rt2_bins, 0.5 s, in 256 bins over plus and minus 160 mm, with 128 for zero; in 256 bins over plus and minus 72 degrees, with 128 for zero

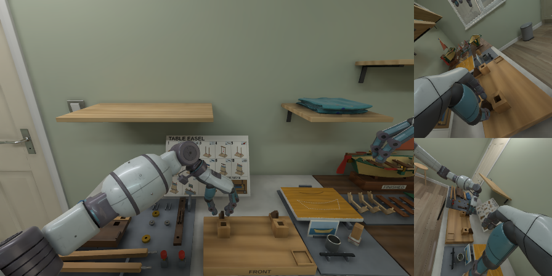R 658 -501 1169, 10 16 -98, 51 84 19, 109, tips 22 -8 153, 33 119 155, 9 124 154. L 804 -51 905, 0 -5 -100, -3 100 -5, 25, tips 21 -35 154, 30 -81 155, 6 -81 155. Base. Head 0 20. Camera 241 -1 1389, 94 0 -34, 0 -100 0

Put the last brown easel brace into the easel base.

0 149 150 39 121 131 151 105 128 142 128 128 114 129 128 114 128 108 164 138 130 132 159 199 128 128 128 128 128 128 128 128 128 128 128 128 128 128
